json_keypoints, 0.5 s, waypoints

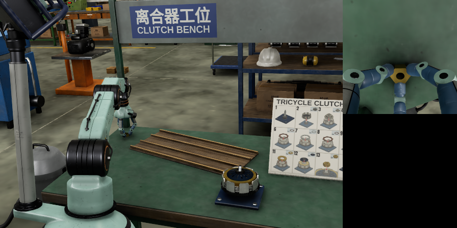R 632 231 15, -1 0 -100, -54 84 0, 22, tips 0 -19 146, 17 10 146, -16 9 146. Base. Camera -990 -679 772, 87 35 -34, 35 -93 -7
{"arm": {"points": [632.9, 231.6, 135.3, 642.8, 213.5, 15.3, 620.3, 248.7, 15.4], "thumb": [0.0, -18.5, 145.9], "index": [16.8, 9.9, 146.0], "middle": [-16.0, 9.5, 146.5]}, "base": [0.0, 0.0, 0.000]}

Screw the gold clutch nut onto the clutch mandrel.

{"arm": {"points": [621.0, 218.5, 189.5, 627.0, 206.7, 69.5, 612.7, 229.2, 69.5], "thumb": [0.0, -8.5, 141.9], "index": [3.8, 2.8, 139.9], "middle": [-1.8, 0.9, 139.1]}, "base": [0.0, 0.1, 0.000]}
